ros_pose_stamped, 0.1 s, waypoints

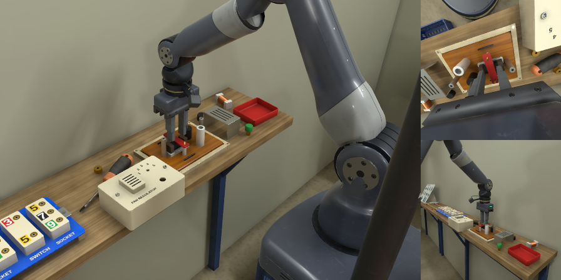R 530 97 70, 1 0 -100, -13 99 0, 28. Base. Camera -242 671 720, 61 -55 -57, -64 -76 4
pose: {position: {x: 0.5296, y: 0.0965, z: 0.0699}, orientation: {x: -0.065, y: 0.998, z: 0.002, w: 0.005}}
gripper: {position: 0.0284}
base: {forward: 0.0000, left: 0.0000, turn_left: 0.000}

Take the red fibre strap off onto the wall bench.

pose: {position: {x: 0.5300, y: 0.0958, z: 0.0571}, orientation: {x: -0.070, y: 0.998, z: 0.003, w: 0.001}}
base: {forward: 0.0008, left: 0.0001, turn_left: 0.000}
